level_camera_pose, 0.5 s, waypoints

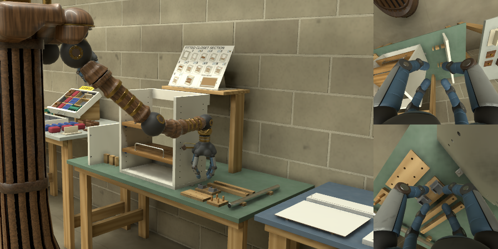R 101 635 2211, -1 100 -1, 68 1 73, 55, tips 0 -37 179, 37 0 179, 0 37 179, -37 0 179. L -579 167 2621, 17 98 11, -96 14 24, 50, tips 0 35 178, 35 0 179, 0 -35 178, -35 0 178. Base. Camera 726, 0 16 99, 100 -2 0
R525659803499600499568501573055t500500500i500500500m500500500r500500500 L355542905517598511404514524050t500500500i500500500m500500500r500500500 B500500500

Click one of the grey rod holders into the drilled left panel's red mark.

R526662804500600500569501572055 Lr500501500
